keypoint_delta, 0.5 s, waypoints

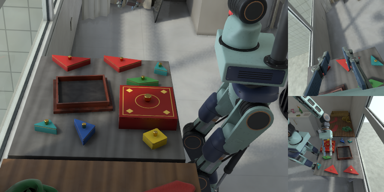R -22 630 1566, -13 65 75, 99 16 4, 42. Camera 943, 4 56 83, 100 -7 0

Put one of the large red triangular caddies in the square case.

R429629506578545479574525437
